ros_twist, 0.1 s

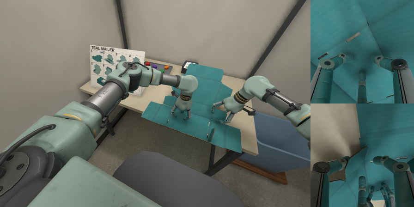R 623 -124 58, 2 23 -97, -79 60 12, 56, tips 0 -37 147, 31 18 147, -31 18 147. L 567 79 18, 0 0 -100, 100 1 0, 44, tips 0 30 147, 26 -15 147, -26 -15 147. Base. Camera 95 32 593, 62 29 -73, 42 -91 0

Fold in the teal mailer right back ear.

right_twist: {linear: {x: -0.037, y: 0.138, z: 0.031}, angular: {x: -0.33, y: 0.02, z: -0.41}}
right_gripper: {position: 0.055}
right_thumb: {thumb_x: 0.000, thumb_y: 0.000, thumb_z: 0.000}
right_index: {index_x: 0.000, index_y: 0.000, index_z: 0.000}
right_middle: {middle_x: 0.000, middle_y: 0.000, middle_z: 0.000}
left_twist: {linear: {x: 0.000, y: 0.000, z: 0.000}, angular: {x: 0.00, y: 0.00, z: 0.00}}
left_gripper: {position: 0.068}
left_thumb: {thumb_x: 0.000, thumb_y: 0.000, thumb_z: 0.000}
left_index: {index_x: 0.000, index_y: 0.000, index_z: 0.000}
left_middle: {middle_x: 0.000, middle_y: 0.000, middle_z: 0.000}
cmd_vel: {linear: {x: 0.000, y: 0.000}, angular: {z: 0.00}}
